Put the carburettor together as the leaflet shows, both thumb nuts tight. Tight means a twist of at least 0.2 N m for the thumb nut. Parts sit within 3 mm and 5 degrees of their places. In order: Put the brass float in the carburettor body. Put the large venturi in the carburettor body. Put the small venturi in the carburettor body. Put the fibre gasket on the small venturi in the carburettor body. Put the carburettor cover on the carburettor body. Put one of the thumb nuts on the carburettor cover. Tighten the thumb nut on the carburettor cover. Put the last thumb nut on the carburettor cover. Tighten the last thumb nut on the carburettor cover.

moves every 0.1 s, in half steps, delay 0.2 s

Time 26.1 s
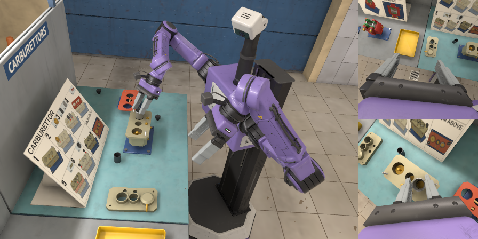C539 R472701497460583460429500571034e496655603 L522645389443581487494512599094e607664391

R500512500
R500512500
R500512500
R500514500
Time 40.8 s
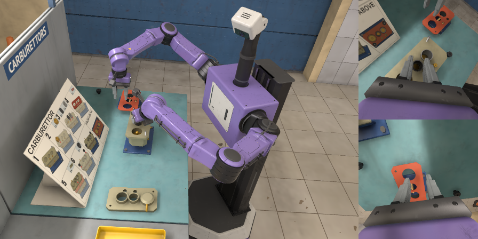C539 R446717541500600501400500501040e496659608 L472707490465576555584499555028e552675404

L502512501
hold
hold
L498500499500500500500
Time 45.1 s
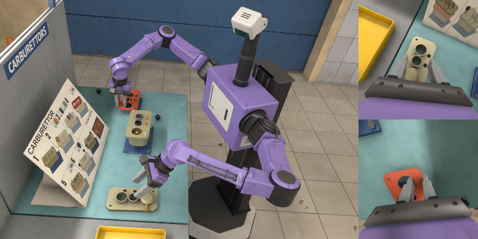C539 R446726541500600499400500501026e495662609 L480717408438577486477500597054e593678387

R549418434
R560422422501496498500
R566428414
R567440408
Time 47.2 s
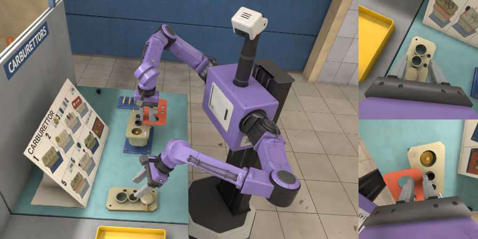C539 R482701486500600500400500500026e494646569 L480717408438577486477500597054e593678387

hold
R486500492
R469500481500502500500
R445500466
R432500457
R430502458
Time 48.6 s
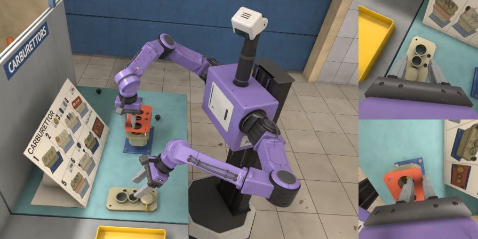C539 R465704476500600500400500502026e494651555 L480717408438577486477500597054e593678387

R502502501
R503504500500500497500
R503508500
R501510498
R500514500
R500514500
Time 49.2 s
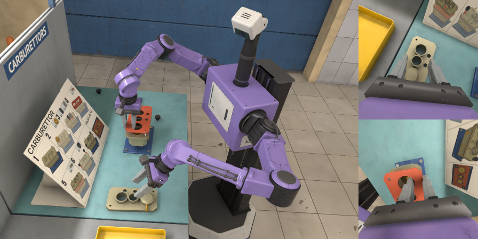C539 R466705476501600500400501502026e493652555 L480717408438577486477500597054e593678387

R500514500
R500512500
R502512501
R502514501
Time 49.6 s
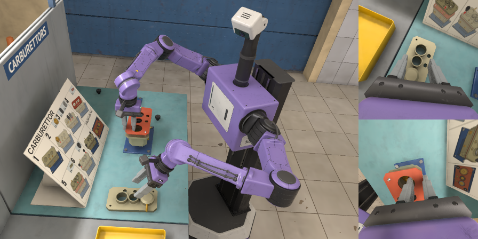C539 R466707475501600500400501502026e492653555 L480717408438577486477500597054e593678387

R502514501
R500514500
R500512500
R500512500
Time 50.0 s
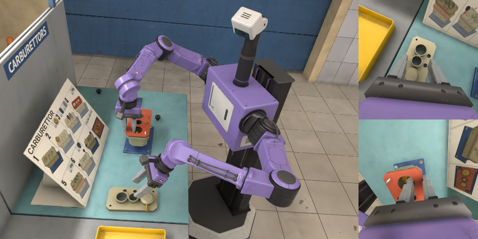C539 R466710476501600500400501502026e492654555 L480717408438577486477500597054e593678387

hold
R500500500
hold
hold
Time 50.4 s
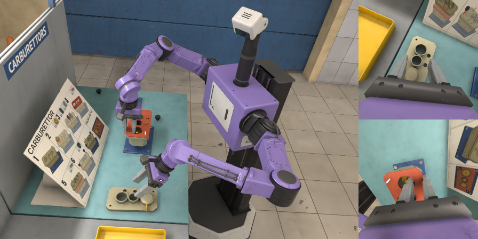C539 R466710475500600500400500502026e492654555 L480717408438577486477500597054e593678387

hold
hold
hold
R500500500500500500510 L490514497
R500500500500500500506 L482526495
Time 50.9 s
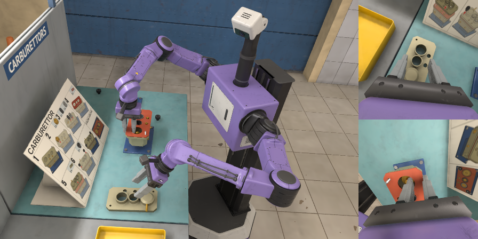C539 R466710475501600500400501502026e492654555 L480717408438577486477500597054e593678387

L477540494499500502500
R499498502 L479542495
R499484502 L485540497
R500466503 L491532499
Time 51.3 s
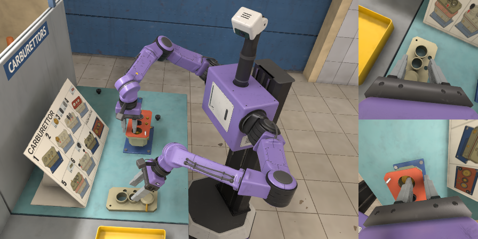C539 R466710475501600500400501502032e492654555 L477723407438577485477500597054e590678387

R499452512494508501500 L496528499
R494448525490518500528 L498524499
R486452551482532502500 L500516500
R478462573475542504500 L500508503500500500472
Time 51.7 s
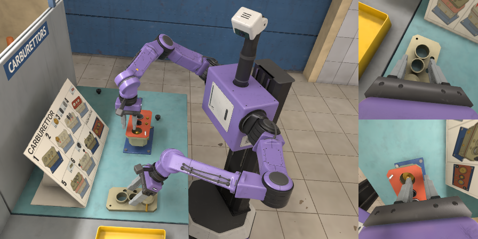C539 R465703477500600497400501506036e493651558 L475728407437577485477500597054e589680387

R473472591470548508500
R470480598469552510500
R467488602470552511500
R467496599471552514500
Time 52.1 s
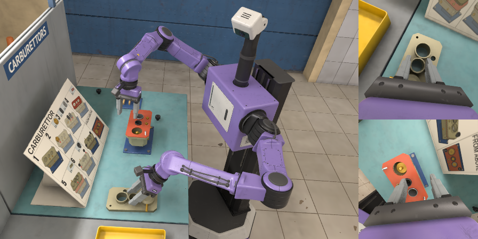C539 R461698491494598482405500532060e491651580 L475729407437577485477500597038e589680387

R465506598472554515500
R465514595476554517500
R465522595477556518500
R464528592481554521500
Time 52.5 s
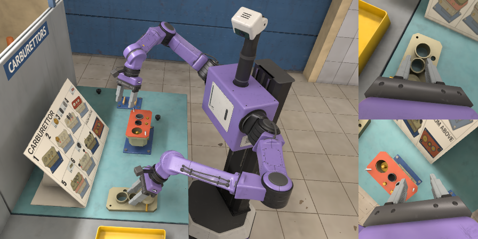C539 R455698508477592470421500561060e495656604 L475729407437577485477500597038e589680387

R466532589482556522500
R468536587484554523500
R472534578487550522500
R476532569491544520500
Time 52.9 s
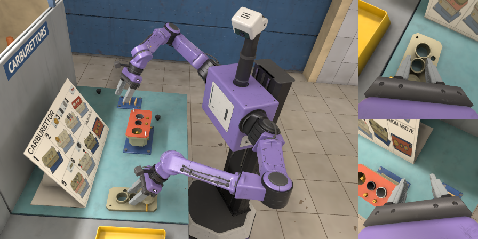C539 R449703524455584470445500583060e502664619 L475729407437577485477500597038e589680387

R480524552493532517500
R486516537496524512500
R492508521
R497502510500506503500
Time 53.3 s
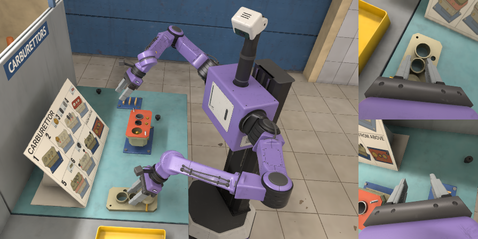C539 R445708534441577477464500593060e506670626 L475729407437577485477500597038e589680387

hold
R500500500
hold
L500496500
L499482502
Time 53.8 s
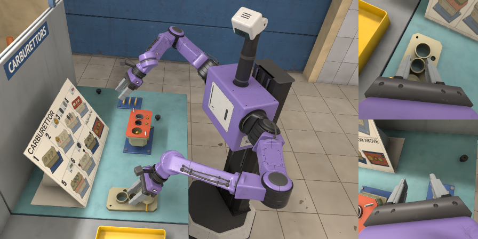C539 R445708535439577479466500594060e506670626 L475729407437577485477500597038e589680387

L499464504500506500500
L499442522500518500500
L504428540499534502500
L508416562499550502500
L510410576499562502500
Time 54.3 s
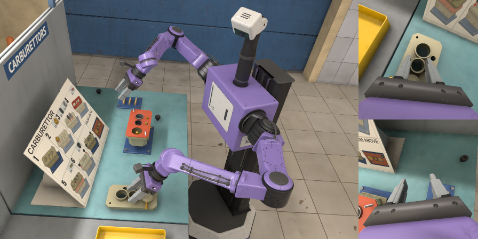C539 R445708535439577479466500594060e506670626 L475724409437577489483500599038e589678387

L514410588500566500500
L516412595500568500500
L518418603502568501500
L520426607502568501500
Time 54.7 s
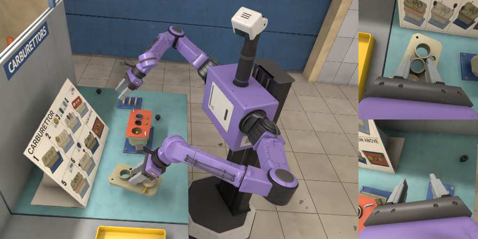C539 R445708535439577479466500594060e506670626 L477709422437577511518500598038e590675388

L522434611502568501500
L524442612500568500500
L526452616500570500500
L526462619500570500500e441488517
